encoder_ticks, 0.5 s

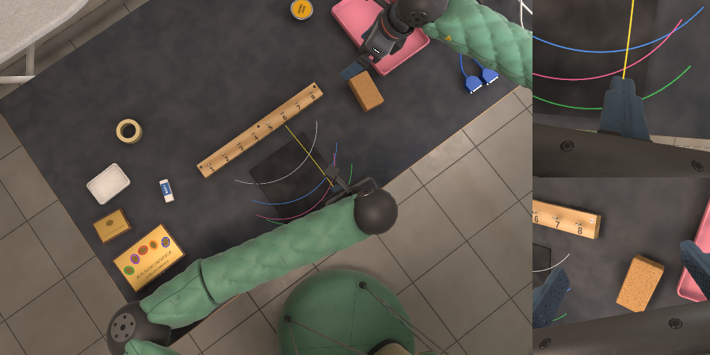R joints 18 63 -14 111 -102 86 10, 682 -480 928, 19 30 -93, 30 -92 -24, 110. L joints 62 5 -92 115 -136 99 94, 488 -248 845, 30 -6 -95, -22 -98 -1, 0. Torso joints 704. Camera 542 -64 1815, 8 -9 -99, -68 -73 1
2247,2763,1894,3315,890,3029,2167,110,2759,2102,996,3358,504,3177,3117,0,704

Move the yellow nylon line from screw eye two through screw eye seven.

2248,2763,1893,3316,889,3030,2169,110,2754,2037,992,3297,501,3176,3122,0,704
